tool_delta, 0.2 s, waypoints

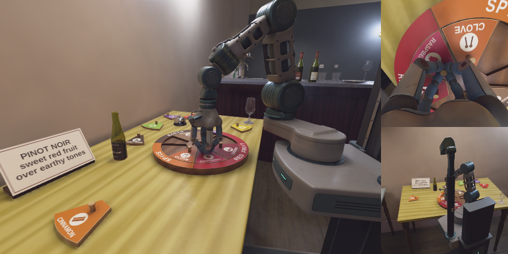R 57 296 645, -2 100 0, -15 0 99, 7, tips 0 -14 157, 12 0 157, 0 12 157, -15 0 157. Base. Camera 342, 0 31 95, 100 0 0

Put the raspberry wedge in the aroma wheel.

R500500499500500500501t500498500i502500500m500502500r498500500 B500500500
